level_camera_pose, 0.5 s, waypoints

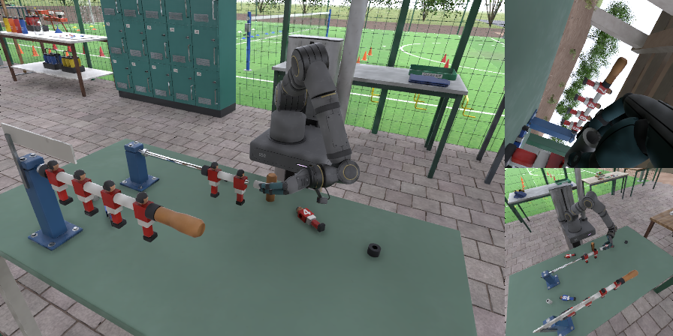R 49 433 678, -89 29 36, -43 -27 -86, 13, tips 13 25 105, 17 50 106, 3 51 105. Base. Camera 560, 2 48 87, 100 -3 0
R512608419411529536457473414013t500500500i500500500m500500500 B500500500

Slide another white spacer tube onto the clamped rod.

R511609420410526535458474413000t502518494i500487495m500496498
